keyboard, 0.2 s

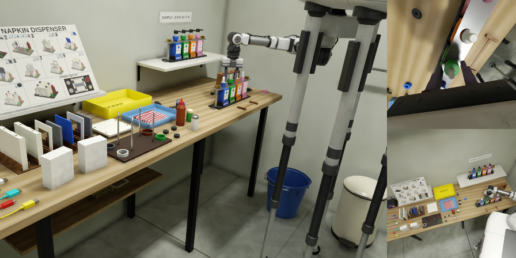R 239 447 1866, 0 100 0, 100 0 3, 43. Base. Camera 581, 3 38 93, 100 -8 0

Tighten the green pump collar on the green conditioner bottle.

> x38
